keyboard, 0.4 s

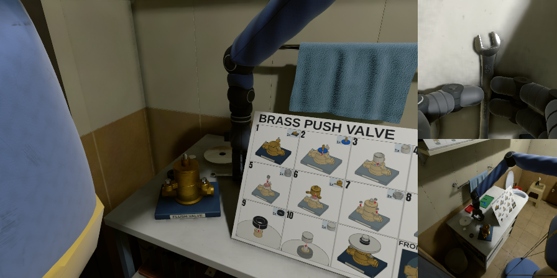R 81 471 739, 0 100 -3, -5 -3 -100, 6, tips 0 -16 159, 15 13 160, -15 13 160. Camera 1276, -2 42 91, 100 4 0

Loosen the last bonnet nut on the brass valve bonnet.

> z10 thumb 0 -7 0 index 0 7 0 middle 0 7 0
